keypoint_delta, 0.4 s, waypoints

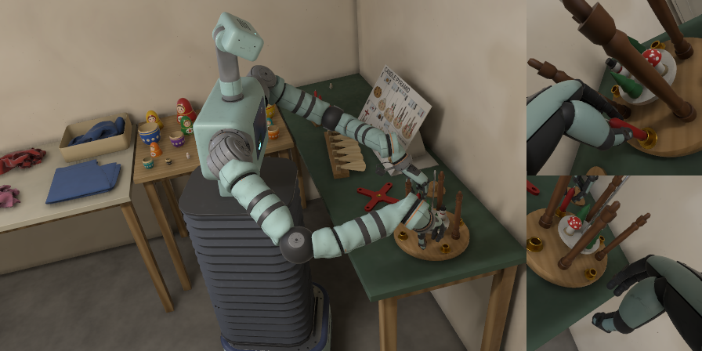R 311 955 952, 0 100 0, 82 0 57, 35, tips 12 15 104, 18 63 106, 4 63 105. L 353 1007 1210, 6 100 -2, -82 6 57, 5, tips 15 -27 104, 14 -50 106, 6 -37 52. Base. Camera 1897, -9 57 82, 99 16 0

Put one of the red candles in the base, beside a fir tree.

R500500500504500503497500497t500500500i500500500m500500500 L500501500497501504506500497t499503500i499495500m500501505 B500500500
